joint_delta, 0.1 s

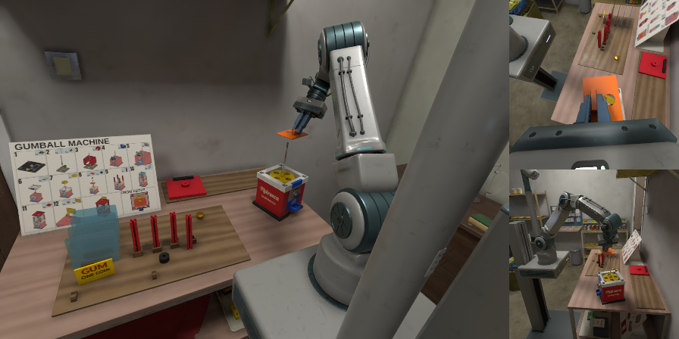R joints 14 38 -26 77 35 101 29, 530 -167 353, -19 57 -80, 95 32 0, 10. Torso joints 597. Base. Camera -167 377 615, 78 -43 -45, -44 -89 9

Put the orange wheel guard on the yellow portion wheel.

R498529493525515457476490
